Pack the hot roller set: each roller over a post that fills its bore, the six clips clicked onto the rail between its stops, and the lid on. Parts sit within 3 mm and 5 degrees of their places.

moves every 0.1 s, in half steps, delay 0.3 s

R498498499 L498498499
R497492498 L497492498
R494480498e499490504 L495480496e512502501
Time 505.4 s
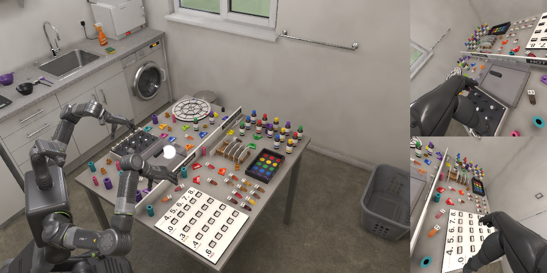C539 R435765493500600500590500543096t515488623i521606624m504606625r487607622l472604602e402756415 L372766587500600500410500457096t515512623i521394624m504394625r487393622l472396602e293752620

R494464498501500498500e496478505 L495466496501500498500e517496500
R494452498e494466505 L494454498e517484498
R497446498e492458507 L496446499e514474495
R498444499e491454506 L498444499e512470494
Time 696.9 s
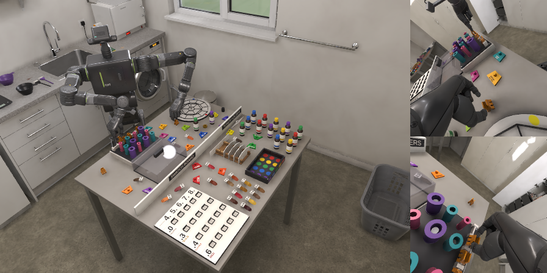C539 R350800623500600500442500419006t516531624i516558625m507544565r490542557l478541552e288734641 L431812686500600500559500581019t515477624i515429626m506456574r490460566l479461560e456746778

R494518498
R498522499
R498520499
R498520499
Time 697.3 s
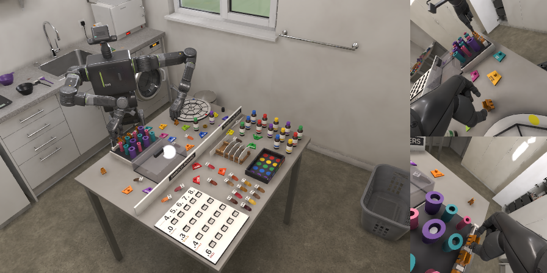C539 R349803623499600500442500419005t516531624i516558625m507544565r490542558l478541552e288735641 L431812686500600500559500581019t515477624i515429626m506456574r490460566l479461560e456746778

R498524499
R496528501
R496534501t500508499i501492498m500500499
R498536501t500509498i501490497m500501499r500501499l501500499
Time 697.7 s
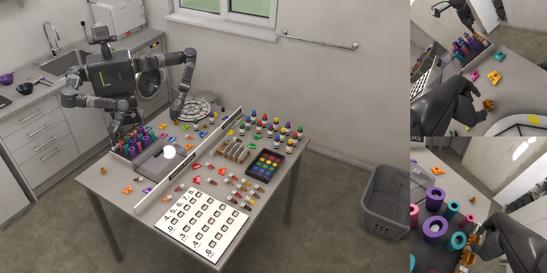C539 R349806623500600499442499419006t515530624i516557625m507544565r490542558l478541552e288737641 L431812686500600500559500581019t515477624i515429626m506456574r490460566l479461560e456746778

Rt501512497i502490497m500501498
R498526499t501513497i502489496l500501499
R498510501t501515496i502487495r500500499
R498502501
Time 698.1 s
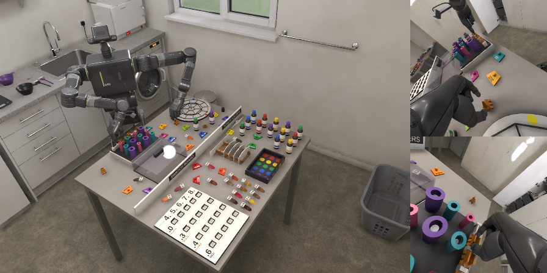C539 R349806623500600498442498419006t515529624i516556625m507545564r490543557l479541552e288737641 L431812686500600500559500581019t515477624i515429626m506456574r490460566l479461560e456746778

R498500501t501514496
hold
hold
Rt500507499i501493498 L498504501500502500500t500496501i500506500
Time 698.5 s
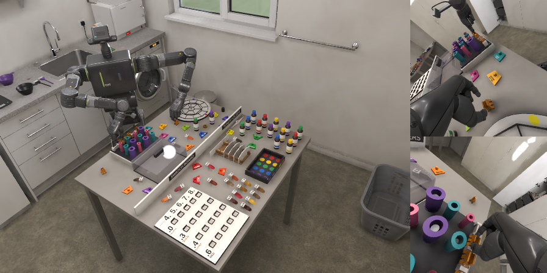C539 R349806623500600500442500419006t515530624i516557625m507545563r490543556l478542551e288737641 L431812686499600500559500581019t515477624i515429626m506456574r490460566l479461560e456746778

R498500499t500499500i500499500 L497514503
Ri500501500 L497524503t500496500i500506500
R496498499t500498500i500502500 L496528501t500494500i500507500
R496482501t500498500i500502500 L496520499t500494500i500506500
R495466497t500497500i500503500 L498508499t500495500i501507500
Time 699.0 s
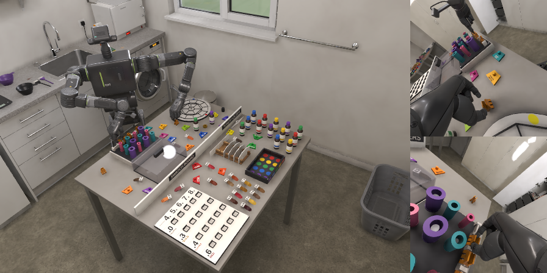C539 R349806623500600500442500419007t515529624i516557625m507545563r490543556l478542551e288737641 L431814686499600500559500580014t515474625i515434626m506456574r490460566l479461560e456746778

R490456477501504498500t500493500i499511500m500498503r500499502l501498502 Lt500495500i501506500
R482458452501506498500t500495500m500499504r500498506l500499503 Lt500495498i501506498
R472472424500510500500t500498500i499508500m500499508r500499505l501498506 Lt501489497i502511496m500500497r500500498l500500498
R465490406500512500500r500499503l500500504 Lt502485495i503515494r500500497
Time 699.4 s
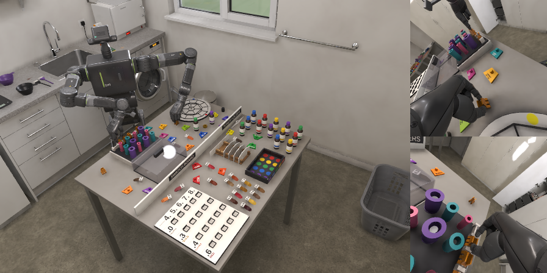C539 R349802622500600500442500419011t515526624i516560625m507545563r490543556l478542551e287734641 L431818686499600500560500580007t515469625i515439626m506456574r490460566l479461560e457746777

R463506399500514500500m499500506r500500502l500500502 Li502514495m500500497l501500497
R462516401498514499500i500501500m500500502r500500502l500500502 L498494499t502484495i502515495m500500497r500500497
R464522403498514499500m500500502r500500503 L498474499m500500497r500500497l501499497
R463530405498512501500m500500502 L494450498m500500497r500500497
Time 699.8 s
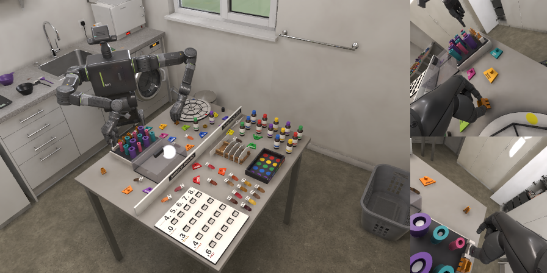C539 R344797608500600501437500423019t515523624i515570625m507543570r490541561l478540556e284732640 L431818686499600500559500580005t515468625i516441626m506456572r490460564l479461558e457746777

R465538412498512501500r500500502l500500501 L473434487
R472542424498510499500 L449428472m500500497r500500497l500500498
R481542447498508499500r500499501 L432434459
R488540468l501499501 L421440454
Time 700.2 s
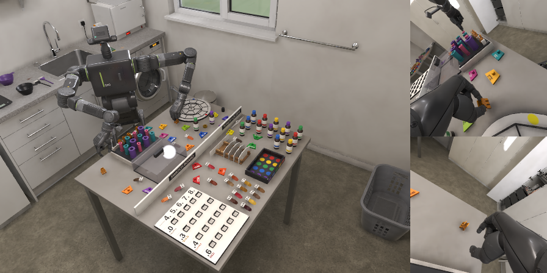C539 R336803586499600500429500430019t515523624i515571625m506543574r490541564l478540558e286739640 L430811686499600500559500581004t515468624i516442626m506456568r490460561l479460555e456746778

R493526486 L415448453m500500497r500499498l500499498
R497508497 L415452453
L414458450500498500500
L412460450m500499499r499499499l500499499e504462400
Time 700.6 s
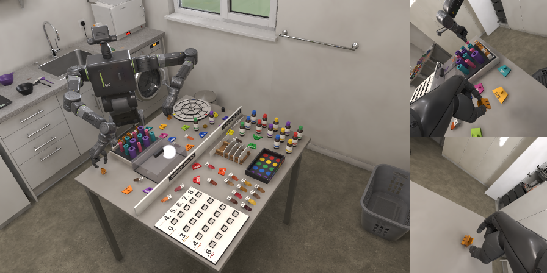C539 R332811576499600500425500433019t515523624i515571625m506543574r490540566l478540559e291744641 L419800678500600500559500580004t515468624i516442626m506456566r491460558l479460553e459744769

L410466449e497460394
L410470449e487460391
L407478446r500498500e478460387
L407484446498498499500
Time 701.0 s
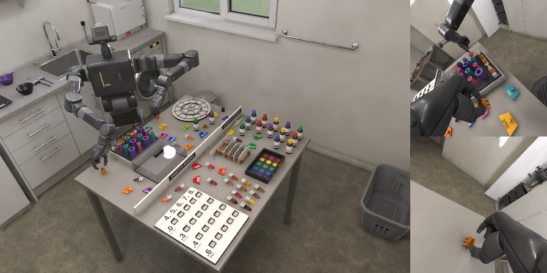C539 R332812575499600500425499433019t515523624i515571625m506543574r490540566l479539560e291745641 L399790666500600501559499581004t515468624i516442626m506455563r490459556l479459551e461735744

L408496449
L412512450
L428536460
L446554471e468518434
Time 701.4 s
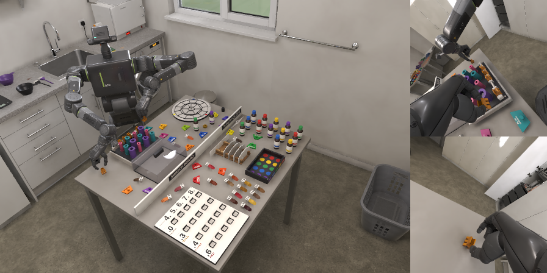C539 R332812575499600500425499433019t515523624i515571625m506543574r490540566l479539560e291745641 L383787656500600501559499581005t515468624i516442626m506455563r490458556l478458551e457729725

L471558486e480522459
L488548497
L499528502
hold
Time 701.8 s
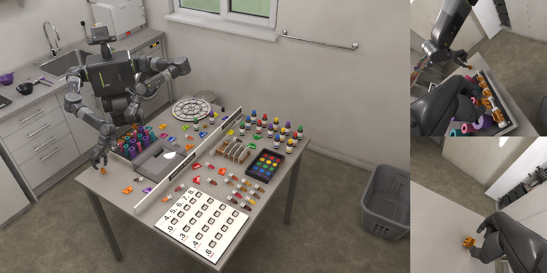C539 R332812575499600500425499433019t515523624i515571625m506543574r490540566l479539560e291745641 L367793647500600501558499581005t515468624i516442626m506455563r490457556l478458551e448729706

hold
L498498501
hold
L498500501500498500500t503485495r500500499
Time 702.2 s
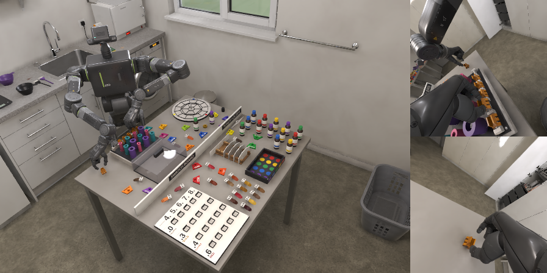C539 R332812575499600500425499433019t515523624i515571625m506543574r490540566l479539560e291745641 L366800647500600500558500581005t515468624i516442626m506455563r490457556l478458551e447732704

L498502499501498502500
L498508499
L500516500
L499520502
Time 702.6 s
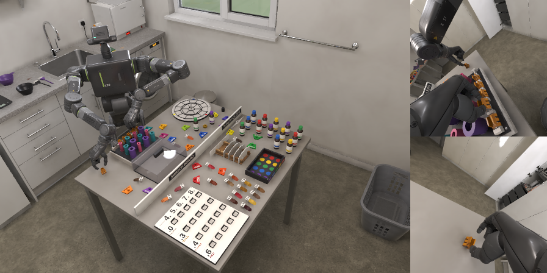C539 R332812575499600500425499433019t515523624i515571625m506543574r490540566l479539560e291745641 L366801647499600500558500582004t516467624i516442626m506455563r490457556l478458551e447733704

L498518501
L498520501
L498522501
L497524503
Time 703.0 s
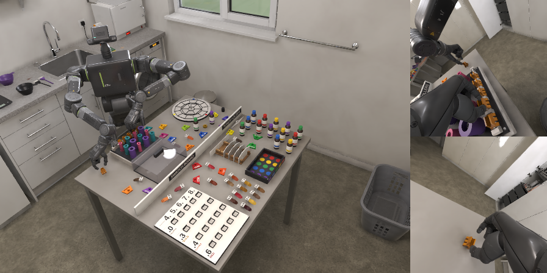C539 R332812575499600500425499433019t515523624i515571625m506543574r490540566l479539560e291745641 L366805646499600501558500582004t516467624i516442626m506455563r490457556l478458551e447735703

L499530504
L499532504t501484496
hold
L499522504
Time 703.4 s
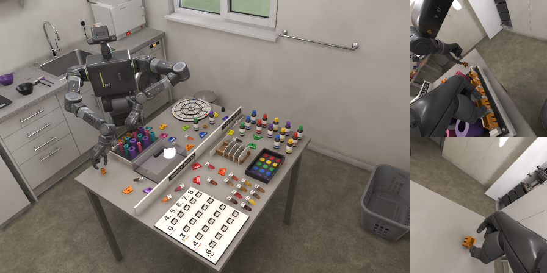C539 R332812576499600500425499433019t515523624i515571625m506543574r490540566l479539560e291745641 L366806646498600499558502582005t516469624i516443625m506455563r490457556l478458551e447737703

L499508504
L499500504
hold
hold
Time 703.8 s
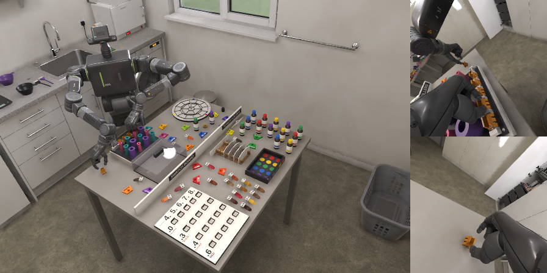C539 R332812576499600500425499433019t515523624i515571625m506543574r490540566l479539560e291745641 L366806646499600500558501582005t515468624i516443626m506455563r490457556l478458551e447737703

hold
R499506504500504500500t500504500i500496500 L497500503t500492498i501507498
R499516504500508500500 Lt500501500i500501500
R499526504t500504500i500495500 L498500501i500499500
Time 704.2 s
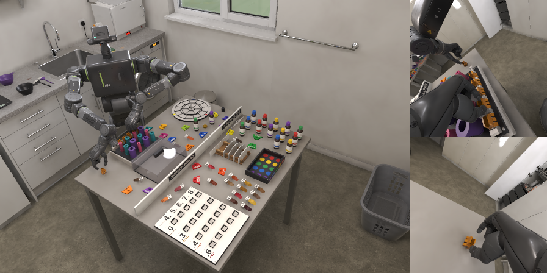C539 R332812575499600500425499433019t515523624i515571625m506543574r490540566l479539560e291745641 L366806646499600501557500582005t516468625i516442626m506455563r490457556l478458551e447737703

R499528504t500503500i500495500 L498496501t500502500
R497520503t500503500i500495500 L498482501t500502500i500498500e500484500
Rt499503500i500495500 L501462504500498500500t500503500i500498500e504472509
R498498501t499503500i500495500 L514444508500490500500t500504499i499493499m500502503r500500503l500501503
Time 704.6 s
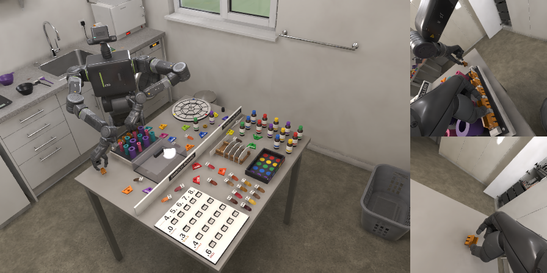C539 R333817576499600500423499436012t516527624i515566625m506543574r490540566l479539560e293748642 L366805646499600501558500582008t515470625i516441626m506455563r490457556l478458551e447736703

Rt500503500i501495500 L531436515500482500500t500502500m500501504r500501504
Rt500504500i501495500 L549442519501472498500i499496500m500501507r500502507l501502506
Rt500501499i500497499 L562456525501466498500t500499500l500501503
Rt501507498i501493497m500500498r500501499l500500499 L566470526501464498500m500500503r500500504
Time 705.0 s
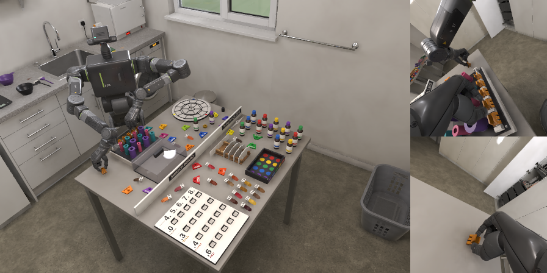C539 R333818576499600500423499436007t515530624i515561626m506543574r490540566l479539560e293749642 L368798647499600501554500584012t515473624i516437625m506456565r490458557l478459552e448732705

R498494501t502512496i502488495m500500497r500500497l500500497 L566476526501464498500m500500502r500500502l500500502e522492558
R499474504t501515496i502487496m500500497l501500497 L556484521501466498500m500500502r500500502
R499452510501498498500m500500497r500500497 L547488519501472498500
R504434530501494498500t501513496m500500497r500500497l501501497 L526494511501484498500m500500502r500500502l500500502
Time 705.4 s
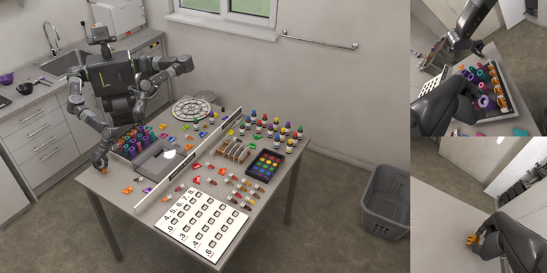C539 R333818576499600500423499436005t515531624i516558625m506543573r490540565l479539558e294749642 L383789652499600500529500596013t515473624i515434626m507456570r490459564l478460556e455729720

R513430553500490500500i502488495m500500497 Lm500500502
R519438575500488500500m500500497r500500497l500500498 L498498501
R524452589500484500500m500500497r500500497l500500498 Lm500500502l501500501
R526466596502482501500
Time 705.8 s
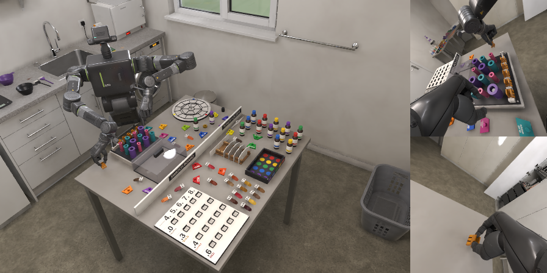C539 R334808580500600500425500434004t515532624i516558625m506544570r491540561l479540555e290743641 L390788655500600500516500599013t515473624i515434626m507457572r490459566l478461559e457729726

R529476601502482501500i502488496m500500497r499501498l500501498
R526488596502484501500
R523498587500484500500
R518508567500488500500m500501498r500501499l500501499
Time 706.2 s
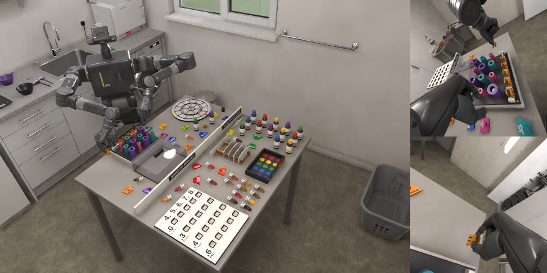C539 R340798600500600499434499425004t515532624i516558625m507544566r491540558l479540553e282733640 L390788655500600501516499599012t515473624i515434626m507457574r490459566l479461560e457729726

R512514549502490499500
R505510526
Rt502512497r500501499
R498498501
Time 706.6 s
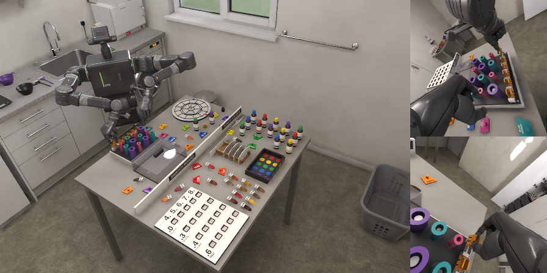C539 R344799614499600499441499419004t515532624i516559625m507544564r490541557l479541552e283732640 L390788655500600501516499599012t515473624i515434626m507457575r490459566l479461560e457729726

hold
hold
hold
hold
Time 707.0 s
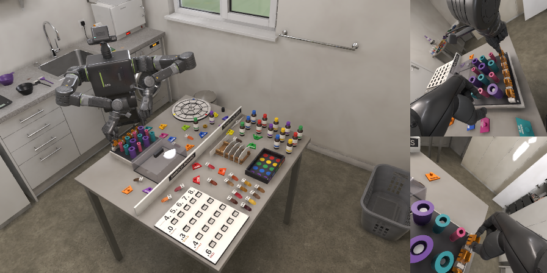C539 R345800616500600500442500418004t515532624i516558625m507545563r490542556l478541551e283733640 L390788655500600501516499599012t515473624i515434626m507457575r490459566l479461560e457729726

Lt500504501i500494501m499500504
Lt499516502i501482502m499497520
Lt500529501i504470500m498477541
Lt500534498i507469497m499446544
Lt501525497i506478497m500446529
Lt500513497i505489498m502459509
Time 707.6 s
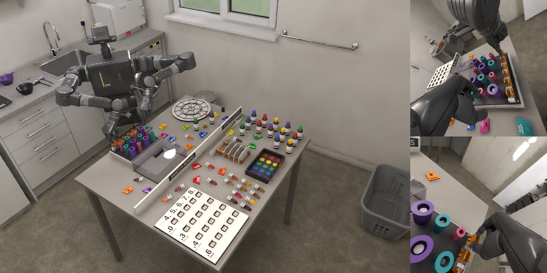C539 R345800616500600500442500418004t515532624i516558625m507545563r490542556l478541551e283733640 L390788655500600501516499599028t515482626i515422628m506456588r490459566l479461560e457729726

Lm502482500
hold
hold
hold
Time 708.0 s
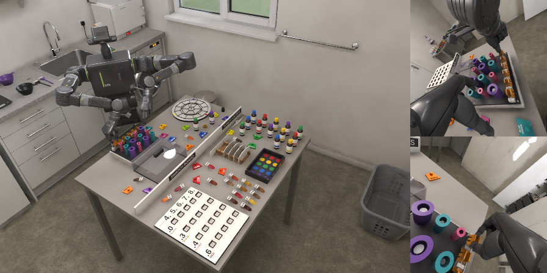C539 R345800616500600500442500418004t515532624i516558625m507545563r490542556l478541551e283733640 L390788655500600501516499599096t515511623i523394624m506398626r490459566l479461560e457729726

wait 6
R494502498502502501500
R492506498504504501500
R492514498
R496520501
R498520501
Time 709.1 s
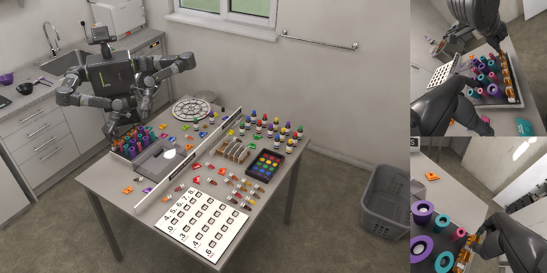C539 R344800616500600501442501419004t515532624i516558625m507545563r490542556l478541551e283733640 L390788655500600501516499599096t515512623i524394624m507394625r490459566l479461560e457729726

R498518501
R498522501
R498526501
R498530501
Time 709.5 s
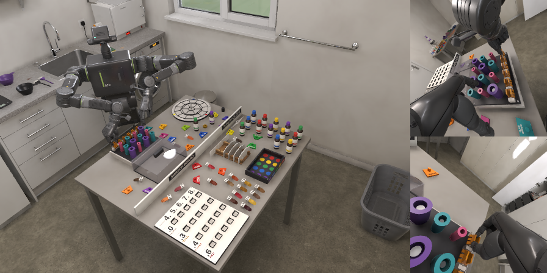C539 R344805615499600502441501419004t515532624i516558625m507545563r490542556l478541551e283736640 L390788655500600501516499599096t515512623i524394624m507394625r490459566l479461560e457729726

R498536501
R498536501
R498532501
R498518501
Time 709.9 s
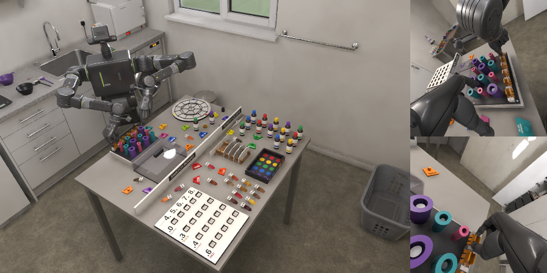C539 R344806615500600501441500420005t515532624i516558625m507545563r490542556l478541551e284736640 L390787655500600500516500599096t515512623i524394624m507394625r490459566l479461560e457729726

R498502501
R498500501
hold
hold
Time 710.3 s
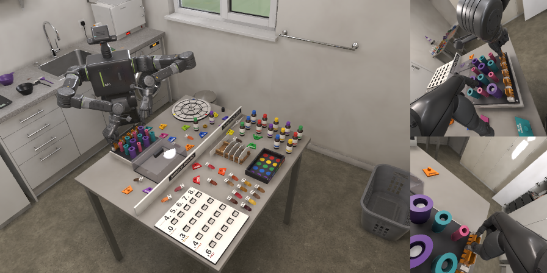C539 R344806615500600501441500420005t515532624i516558625m507545563r490542556l478541551e284736640 L390787655500600500516500599096t515512623i524394624m507394625r490459566l479461560e457729726

hold
hold
hold
hold
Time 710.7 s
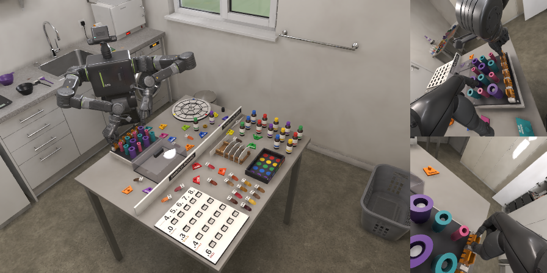C539 R344806615499600502441501419005t515532624i516558625m507545563r490542556l478541551e283736640 L390788655500600501516499599096t515512623i524394624m507394625r490459566l479461560e457729726

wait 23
R498500501t501510497i502491497r500501500 Lt500493501i500503501m500504500
Rt500503499i500497499 L498496501t500487501i500508501m500509500
Rt500499500i500501500r500499500 Lt500484501i500511501m500513500
R498496501t500499500r500499500 Lt500487500i500512500m500513500
R498482501t500498500i500502500 Lt500487500i500510499m500513500
R493466502t500498500i499502500 Lt500486500i500511500m500512500
R478452505500496500500t500497500i499504500m500500501 Lt500484500i500512500m500512500
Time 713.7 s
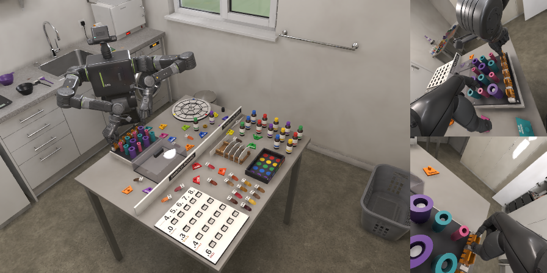C539 R344806615499600502441501419007t515530624i516559625m507545563r490542556l478541551e283736640 L390787655500600501516499599074t515496624i523406626m506407625r490459566l479461560e457729726

R457446507500490500500t500499500i499505500m500501503r500498503l501498502 L498498499500498500500t500488500i500513500m500512500
R433452511498484499500t500499500m500500505r500499506l500498505 L503500480500490500500i500512500m500512500
R412460514498480499500m500499504 L511504459500480500500t500499500i500505500m500505500
R401470515500478500500i500501500m500498507r500500503 L517506444500472500500t500499500i500505500m500505500
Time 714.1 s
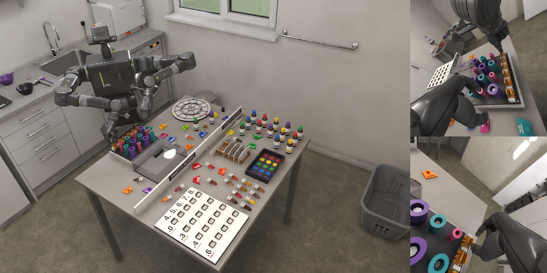C539 R341799616499600502442501418011t515528624i515562625m507545564r490542556l478541551e281732640 L390787655500600501516499599046t515481624i523419626m506420625r490459566l479461560e457729726

R397474514500478500500r500500502l500500502 L521506437499468498500i500501500m500501500
R399480515500478500500m499500505r500500502 L523504436499468498500t501494499i500504499m500503499r500500498l500500498e479496453
R398484517500478500500l501500502 L524504434498468499500t500499500i500501500m500501500r500501500l500501500e475492452
R402486518498478499500r500500502 L524504434500466500500t500495499i500503500m500503500r500500499l500500499
